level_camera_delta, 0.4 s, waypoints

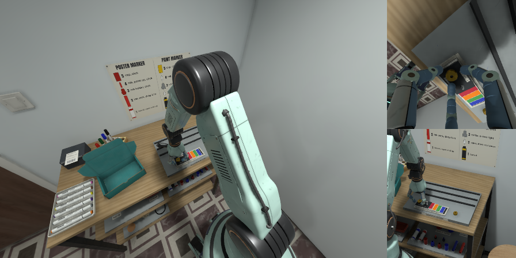R -91 652 410, 0 100 1, 59 -1 81, 40, tips 0 -28 146, 24 14 146, -24 14 146. Base. Camera 713, 0 70 71, 100 0 0

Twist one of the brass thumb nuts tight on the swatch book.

R501500500500495500491t500506499i494495498m507496498
